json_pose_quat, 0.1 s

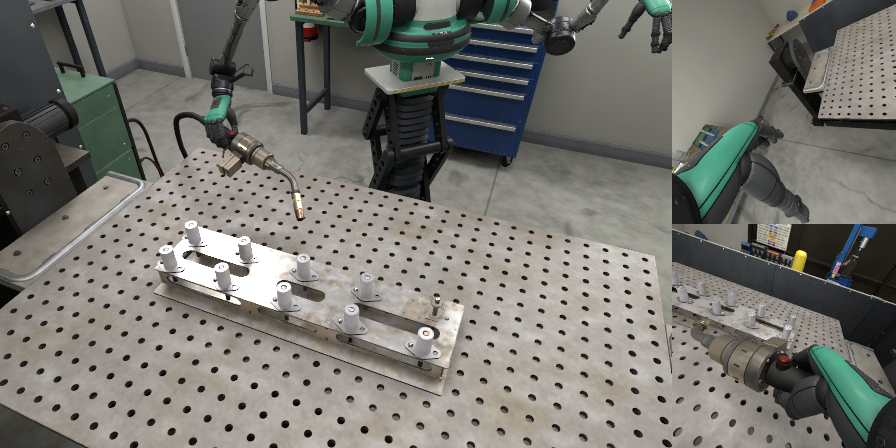R 58 -637 199, 30 23 -93, 71 -71 6, 8, tips 18 40 122, 19 73 125, 3 55 124, -12 61 121, -27 64 109. L 368 467 459, 0 0 -100, -100 0 0, 96, tips 15 12 123, 21 -106 124, 4 -106 125, -13 -107 122, -28 -104 102. Base. Camera 1309 -794 916, -71 27 -64, 36 93 0
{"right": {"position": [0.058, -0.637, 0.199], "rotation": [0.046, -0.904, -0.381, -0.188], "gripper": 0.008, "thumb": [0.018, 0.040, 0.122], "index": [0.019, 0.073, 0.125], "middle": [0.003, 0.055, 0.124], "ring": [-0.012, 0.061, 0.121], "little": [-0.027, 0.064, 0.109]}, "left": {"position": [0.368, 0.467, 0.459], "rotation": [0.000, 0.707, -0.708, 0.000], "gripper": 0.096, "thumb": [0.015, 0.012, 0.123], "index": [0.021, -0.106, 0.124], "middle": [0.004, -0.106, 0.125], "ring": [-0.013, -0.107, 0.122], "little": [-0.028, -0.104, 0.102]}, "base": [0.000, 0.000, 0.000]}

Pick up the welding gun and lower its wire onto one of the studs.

{"right": {"position": [0.059, -0.637, 0.205], "rotation": [0.043, -0.901, -0.383, -0.197], "gripper": 0.000, "thumb": [0.020, 0.070, 0.106], "index": [0.021, 0.059, 0.122], "middle": [0.004, 0.046, 0.120], "ring": [-0.012, 0.063, 0.121]}, "left": {"position": [0.368, 0.468, 0.458]}, "base": [0.003, -0.015, 0.092]}
